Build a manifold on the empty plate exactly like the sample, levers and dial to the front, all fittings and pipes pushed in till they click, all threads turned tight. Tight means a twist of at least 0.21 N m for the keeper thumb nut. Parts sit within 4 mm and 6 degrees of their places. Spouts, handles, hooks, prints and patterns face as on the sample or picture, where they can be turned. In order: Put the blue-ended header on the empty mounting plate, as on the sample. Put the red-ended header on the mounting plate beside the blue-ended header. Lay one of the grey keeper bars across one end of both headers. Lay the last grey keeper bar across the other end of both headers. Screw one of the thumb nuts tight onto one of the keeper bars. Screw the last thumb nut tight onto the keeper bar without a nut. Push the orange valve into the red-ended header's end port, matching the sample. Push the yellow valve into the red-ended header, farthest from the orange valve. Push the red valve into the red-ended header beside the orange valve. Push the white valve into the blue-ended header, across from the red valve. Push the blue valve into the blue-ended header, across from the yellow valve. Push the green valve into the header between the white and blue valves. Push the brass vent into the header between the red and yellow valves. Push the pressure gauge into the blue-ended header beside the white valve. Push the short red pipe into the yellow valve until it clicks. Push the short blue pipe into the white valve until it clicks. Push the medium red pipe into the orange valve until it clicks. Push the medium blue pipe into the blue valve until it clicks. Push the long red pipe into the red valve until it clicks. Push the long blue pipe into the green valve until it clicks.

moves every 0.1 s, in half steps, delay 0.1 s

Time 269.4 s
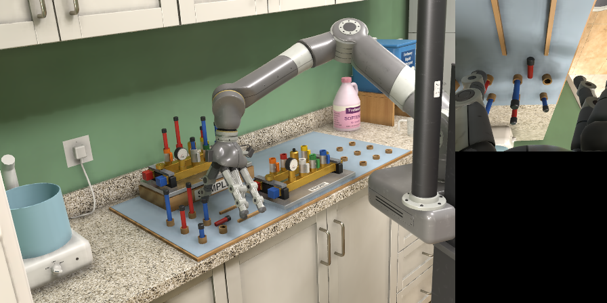C518 R488637555487598483563495423152t500410677i530624657m500587679r470624657e585539600

R495512494487498509500t500508499m500490499
R496524497490500507500t500507499m500490499
R499530498496500504500t500506500m500489500
R499524498t500507500m500488500
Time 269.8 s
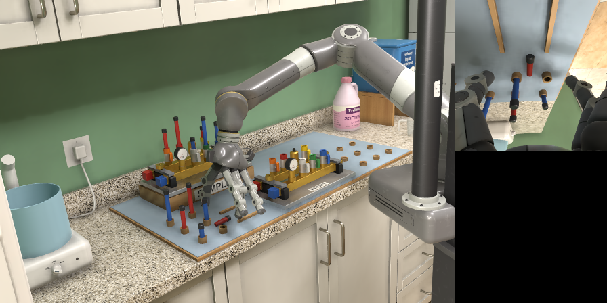C518 R487638554483596477564493424126t500423676i530624657m500572678r470624657e587543605

R501516502t500507500m500487500
Rt500508499m500488500
R502502499t500508499m500488500
Rt500509500m500488496
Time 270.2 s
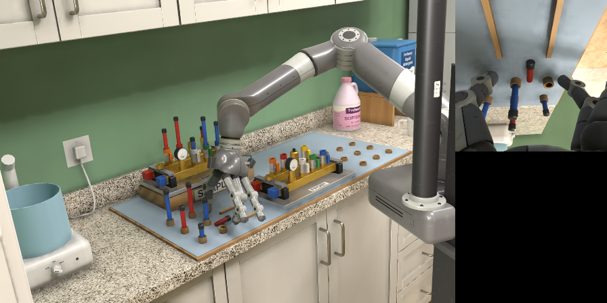C518 R487643554481595476564493424101t500432676i530624657m500556678r470624657e586545606

Rt500509500m500488491
Rt500510500m500487484
Rt500510500m500488486
Rt500510500m500489491
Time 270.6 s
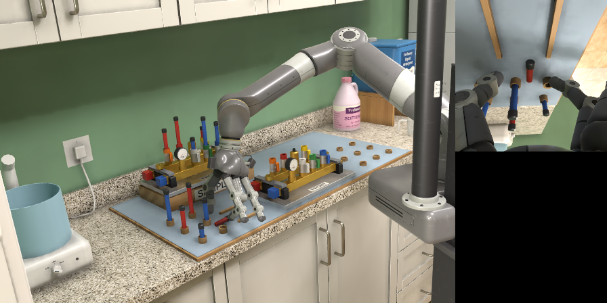C518 R487643554481595476564493424074t500441676i530624657m500539669r470624657e586545606

Rt500511494m500490497
Rt500512489m500494500
R500502500t500512485m500495500
R500508500t500513487m500497500
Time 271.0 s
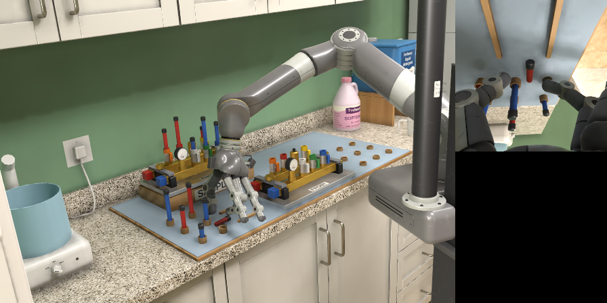C518 R487643554481595476564493424048t500455671i530624657m500527660r470624657e586545606

R500516500t500510492
R500524500t500507496
R500526500t500505499
R503520501t500505500
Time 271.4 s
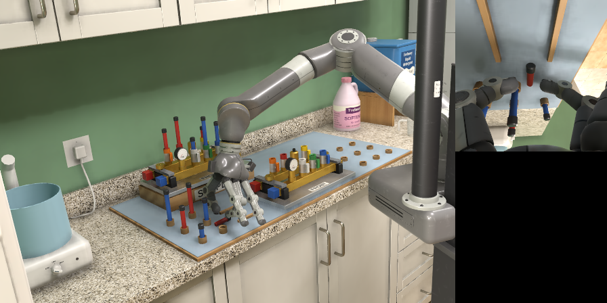C518 R486646554481595476564493424032t500469657i530624657m500524660r470624657e585547606

R502514499m500498499
R500510500t500505499i500497503m500494498r500497503
R500508500t500501500i500500499m500498499r500500501
Rt500503499i500496503m500495498r500496504
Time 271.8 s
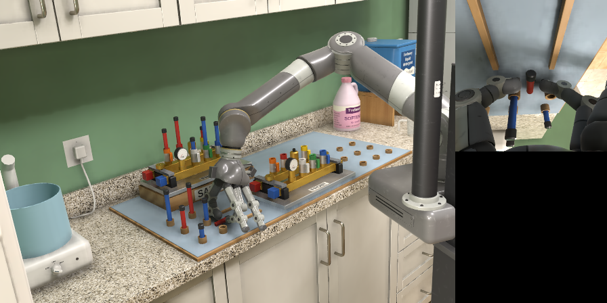C518 R487650554481595476564493424025t500473657i530624657m500522659r470624657e584548606

Rt500500501i500501499m500503501r500501499
Ri500503497
Rt500500501i500506494m500501502
R500502500499496498500t500505501m500496501
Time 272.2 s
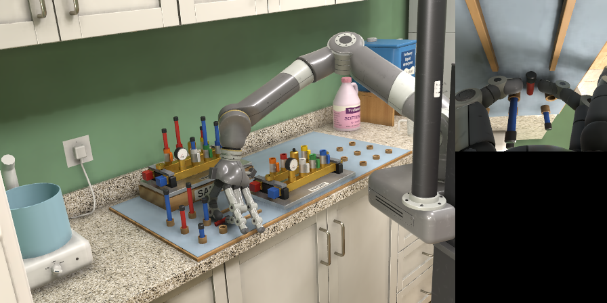C518 R487650554481595476564493424023t500475657i530620661m500521659r470622660e584548606

R500504500499492498500t500505500
R500504500500492500500t500505500m500495500
R501504497t500504500m500495500
Rm500495500
